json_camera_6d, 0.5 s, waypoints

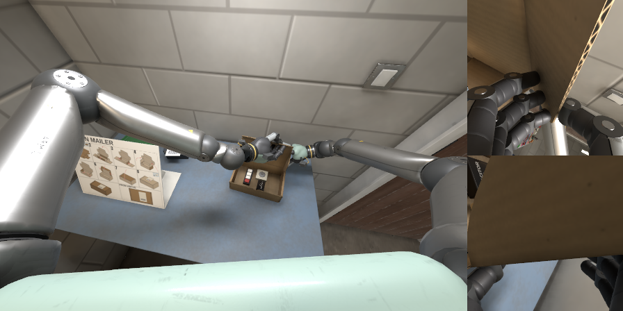R 195 13 752, -94 19 30, -32 -78 -53, 81, tips 0 -50 145, 23 49 146, 0 49 147, -23 49 147. L 171 -40 601, 76 -19 62, 16 -87 -46, 1, tips 0 12 143, 23 -14 146, 0 -7 146, -23 1 143. Base. Head -3 52. Camera 706, 0 -61 -79
{"right": {"position": [0.195, 0.013, 0.752], "rotation": [-0.135, 0.592, -0.795, -0.323, -0.784, -0.529], "gripper": 0.081, "thumb": [0.000, -0.050, 0.145], "index": [0.023, 0.049, 0.146], "middle": [0.000, 0.049, 0.147], "ring": [-0.023, 0.049, 0.147]}, "left": {"position": [0.171, -0.040, 0.601], "rotation": [-0.631, -0.447, 0.634, 0.158, -0.874, -0.460], "gripper": 0.001, "thumb": [0.000, 0.012, 0.143], "index": [0.023, -0.014, 0.146], "middle": [0.000, -0.007, 0.146], "ring": [-0.023, 0.001, 0.143]}, "base": [0.000, 0.000, 0.000], "head": [-0.054, 0.906]}

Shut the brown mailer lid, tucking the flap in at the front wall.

{"right": {"position": [0.192, 0.015, 0.749], "rotation": [-0.123, 0.638, -0.760, -0.345, -0.746, -0.570], "gripper": 0.082, "thumb": [0.000, -0.051, 0.144], "index": [0.023, 0.049, 0.147], "middle": [0.000, 0.049, 0.147], "ring": [-0.023, 0.049, 0.147]}, "left": {"position": [0.164, -0.006, 0.599], "rotation": [-0.618, -0.547, 0.565, 0.084, -0.761, -0.644], "gripper": 0.000, "thumb": [0.000, -0.012, 0.129], "index": [0.023, 0.004, 0.139], "middle": [0.000, 0.014, 0.135], "ring": [-0.023, 0.011, 0.137]}, "base": [0.000, 0.000, 0.000], "head": [-0.057, 0.904]}
